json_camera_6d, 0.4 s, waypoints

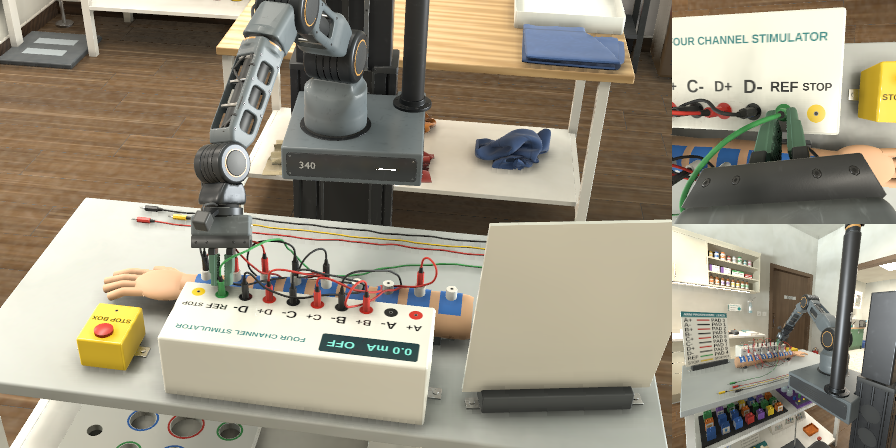R -188 89 1502, 0 100 0, -100 0 -1, 11. Base. Camera 1035, 0 -84 -54
{"arm": {"position": [-0.188, 0.089, 1.502], "rotation": [0.005, -0.003, -1.000, -1.000, 0.000, -0.005], "gripper": 0.011}, "base": [0.000, 0.000, 0.000]}

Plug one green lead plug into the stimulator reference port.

{"arm": {"position": [-0.188, 0.090, 1.504], "rotation": [0.006, -0.003, -1.000, -1.000, 0.000, -0.006], "gripper": 0.026}, "base": [0.000, 0.000, 0.000]}
